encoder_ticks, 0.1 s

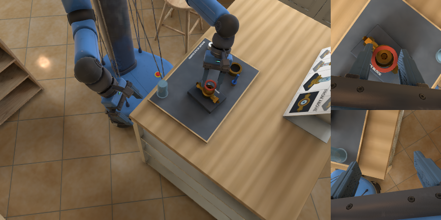R joints 22 2 114 26 -97 130, 502 -284 150, 43 30 -85, 57 -82 0, 94. L joints -15 16 90 17 -82 145, 584 13 117, 31 -39 -87, -77 -63 1, 46. Torso joints 794. Base. Camera 838 -433 956, -30 27 -92, 62 78 2
2302,2072,3340,2345,949,3529,94,1879,2226,3076,2246,1120,3703,46,794,0,0,2048

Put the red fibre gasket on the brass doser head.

2302,2071,3341,2345,948,3529,94,1874,2232,3062,2240,1134,3709,42,794,0,0,2048
